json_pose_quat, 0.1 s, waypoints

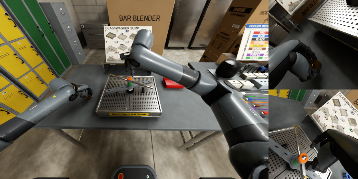R 598 25 245, 1 0 -100, 91 41 1, 26, tips 17 17 124, 26 75 125, 6 44 75, -13 40 67. L 564 340 50, 1 0 -100, -98 20 -1, 25, tips 17 -25 123, 25 -66 124, 6 -65 125, -14 -43 56. Base. Head 0 45. Camera 131 0 555, 71 0 -71, 0 -100 0
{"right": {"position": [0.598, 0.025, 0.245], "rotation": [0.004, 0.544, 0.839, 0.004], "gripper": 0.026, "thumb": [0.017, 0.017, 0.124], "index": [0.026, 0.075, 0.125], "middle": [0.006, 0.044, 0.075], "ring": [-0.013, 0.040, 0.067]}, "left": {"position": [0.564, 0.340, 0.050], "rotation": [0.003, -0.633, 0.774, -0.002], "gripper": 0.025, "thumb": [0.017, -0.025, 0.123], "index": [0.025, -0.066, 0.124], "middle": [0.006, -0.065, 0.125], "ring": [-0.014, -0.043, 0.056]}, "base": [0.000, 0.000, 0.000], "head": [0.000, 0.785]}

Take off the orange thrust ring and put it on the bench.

{"right": {"position": [0.596, 0.027, 0.217], "rotation": [0.002, 0.547, 0.837, 0.004], "middle": [0.006, 0.044, 0.074], "ring": [-0.013, 0.040, 0.066]}, "left": {"position": [0.565, 0.340, 0.026], "gripper": 0.011, "thumb": [0.020, -0.050, 0.115], "index": [0.024, -0.054, 0.121], "middle": [0.006, -0.052, 0.120], "ring": [-0.013, -0.043, 0.056]}, "base": [0.000, 0.000, 0.001], "head": [0.002, 0.784]}
